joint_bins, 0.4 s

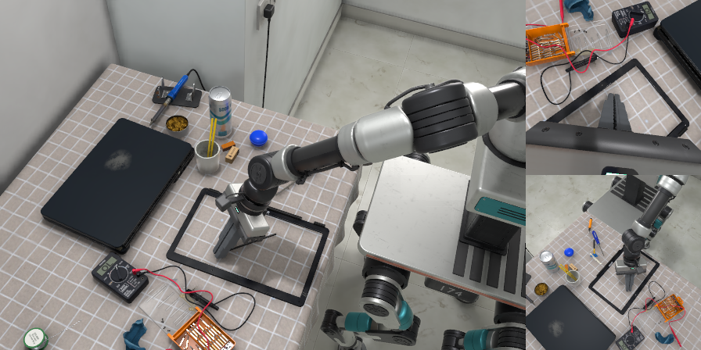R joints -57 69 -37 86 90 32 104, 567 375 768, 30 29 -91, 71 -71 0, 2. Torso joints 220. Camera 303 918 1854, 18 -58 -80, -94 -35 4

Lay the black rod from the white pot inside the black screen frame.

129 128 129 128 129 129 127 60 128
